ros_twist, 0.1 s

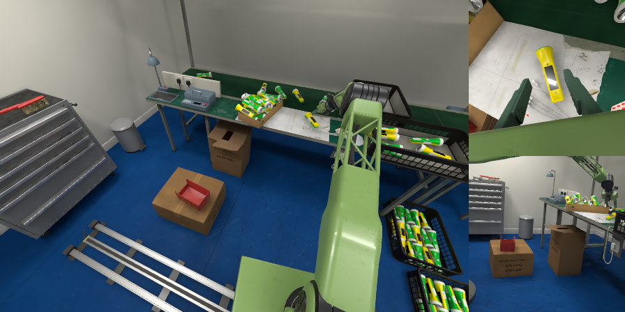R 1260 -135 858, 58 25 -78, 39 -92 0, 60. Base. Camera 19 212 1597, 67 15 -73, 22 -98 0

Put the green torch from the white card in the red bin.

twist: {linear: {x: 0.016, y: -0.002, z: -0.018}, angular: {x: 0.00, y: 0.00, z: 0.00}}
gripper: {position: 0.060}
cmd_vel: {linear: {x: 0.000, y: 0.000}, angular: {z: 0.00}}
